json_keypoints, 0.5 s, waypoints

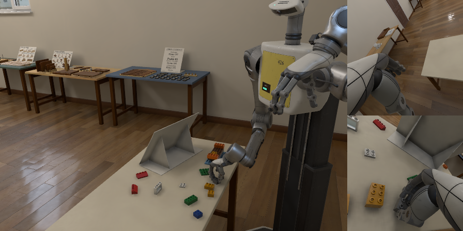R 289 -196 23, 0 0 -100, 35 -94 0, 25, tips 15 30 134, 26 71 135, 6 71 135, -11 43 65. L 402 451 666, 0 0 -100, -100 0 0, 104, tips 9 10 133, 25 -112 135, 6 -113 135, -11 -113 131. Base. Camera 940 1059 917, -29 -89 -34, -95 32 -2
{"right": {"points": [288.6, -195.2, 143.4, 280.9, -174.5, 23.3, 296.8, -217.0, 23.5], "thumb": [15.1, 29.5, 133.6], "index": [25.6, 71.1, 135.3], "middle": [6.5, 71.2, 134.8], "ring": [-10.6, 43.4, 65.5]}, "left": {"points": [402.2, 451.0, 786.0, 340.5, 450.7, 665.9, 464.2, 450.7, 666.1], "thumb": [8.8, 10.0, 133.1], "index": [24.9, -112.4, 134.9], "middle": [6.5, -112.6, 135.3], "ring": [-11.3, -113.2, 131.3]}, "base": [0.0, 0.0, 0.000]}

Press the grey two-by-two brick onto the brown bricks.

{"right": {"points": [278.6, -230.0, 208.6, 272.8, -215.8, 88.7, 283.9, -244.1, 88.6], "thumb": [17.1, 57.8, 123.3], "index": [23.3, 55.1, 130.3], "middle": [6.2, 56.6, 129.0], "ring": [-10.6, 44.6, 61.5]}, "left": {"points": [402.3, 451.2, 786.0, 340.7, 450.6, 665.9, 464.4, 450.6, 666.1]}, "base": [0.4, 0.3, 0.000]}
